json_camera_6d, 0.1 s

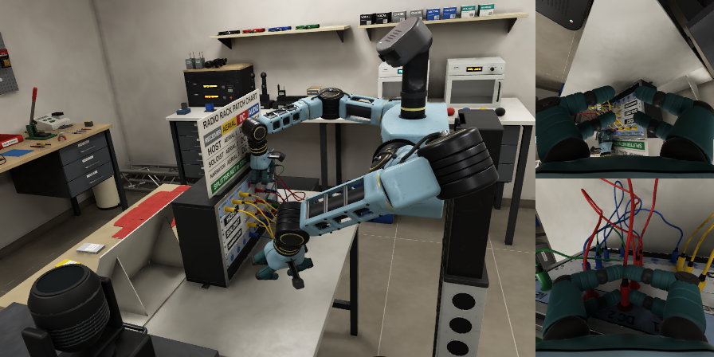R -7 13 1450, 17 79 59, -29 61 -73, 0, tips 19 -6 109, 19 6 108, -19 11 108, -19 -11 108. L 28 215 944, -9 58 81, -95 18 -24, 21, tips 19 18 109, 19 -19 109, -19 -19 109, -19 19 109. Base. Camera 1607, -8 -92 -38
{"right": {"position": [-0.007, 0.013, 1.450], "rotation": [0.941, 0.051, -0.334, -0.294, 0.614, -0.732], "gripper": 0.000, "thumb": [0.019, -0.006, 0.109], "index": [0.019, 0.006, 0.108], "middle": [-0.019, 0.011, 0.108], "ring": [-0.019, -0.011, 0.108]}, "left": {"position": [0.028, 0.215, 0.944], "rotation": [0.287, 0.792, -0.539, -0.953, 0.181, -0.241], "gripper": 0.021, "thumb": [0.019, 0.018, 0.109], "index": [0.019, -0.019, 0.109], "middle": [-0.019, -0.019, 0.109], "ring": [-0.019, 0.019, 0.109]}, "base": [0.000, 0.000, 0.000]}

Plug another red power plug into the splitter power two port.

{"right": {"position": [-0.014, 0.012, 1.453], "rotation": [0.940, 0.051, -0.337, -0.296, 0.613, -0.732], "gripper": 0.000, "thumb": [0.019, -0.002, 0.106], "index": [0.019, -0.001, 0.103], "middle": [-0.019, 0.005, 0.104], "ring": [-0.019, -0.005, 0.105]}, "left": {"position": [0.027, 0.215, 0.944], "rotation": [0.287, 0.791, -0.540, -0.954, 0.181, -0.241], "gripper": 0.020, "thumb": [0.019, 0.018, 0.109], "index": [0.019, -0.019, 0.109], "middle": [-0.019, -0.018, 0.109], "ring": [-0.019, 0.019, 0.109]}, "base": [0.000, 0.000, 0.000]}
